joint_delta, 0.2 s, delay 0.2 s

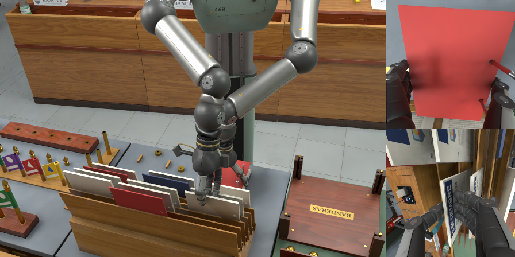R joints 99 6 -126 50 -61 13 -19, 757 -157 293, 28 -11 -95, -89 35 -30, 9, tips 0 -15 145, 23 15 146, 0 12 147, -23 13 146. L joints 67 -6 -105 62 -67 -12 45, 463 -84 59, -3 -3 -100, 37 93 -4, 126, tips 0 83 140, 23 -80 143, 0 -79 143, -23 -79 143. Torso joints 888. Base. Camera 1560 -166 1165, -78 -1 -62, 4 100 -6

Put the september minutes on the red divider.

R500500500500500500500499t500500500i500494500m500499500r500497500 L472487483450537503465500t500500500m500500500r500500500 B500500500
